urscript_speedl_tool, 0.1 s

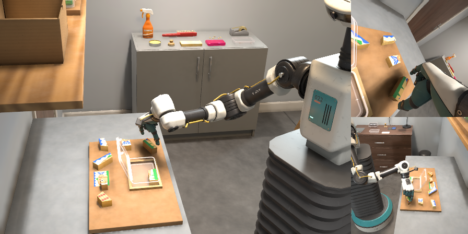R -72 875 1433, 14 98 14, -66 -1 75, 58, tips 15 -3 125, 15 97 126, 6 44 74, -10 41 66, -22 39 60. Base. Camera 952, 2 48 88, 100 -4 0

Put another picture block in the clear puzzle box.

speedl(in_tool([0.015, 0.002, 0.056, 0.00, 0.00, 0.00]), a=5)
rq_move(101)
set_thumb([0.000, 0.000, 0.000])
set_index([0.000, 0.000, 0.000])
set_middle([0.000, 0.000, 0.000])
set_ring([0.000, 0.000, 0.000])
set_little([0.000, 0.000, 0.000])
set_base([0.000, 0.000, 0.00])
